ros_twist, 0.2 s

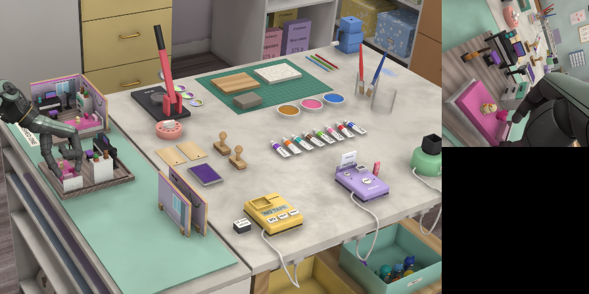R 437 149 840, 12 -51 -85, 98 20 2, 19, tips 19 30 149, 20 83 150, 8 53 89, -13 48 79. Camera 251 -1519 1951, 30 79 -53, 95 -32 5

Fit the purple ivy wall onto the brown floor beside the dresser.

twist: {linear: {x: 0.026, y: -0.021, z: 0.077}, angular: {x: 0.02, y: 0.00, z: 0.00}}
gripper: {position: 0.012}
thumb: {thumb_x: 0.000, thumb_y: 0.027, thumb_z: 0.000}
index: {index_x: 0.002, index_y: -0.027, index_z: 0.004}
middle: {middle_x: 0.000, middle_y: 0.000, middle_z: 0.000}
ring: {ring_x: 0.000, ring_y: 0.000, ring_z: 0.000}
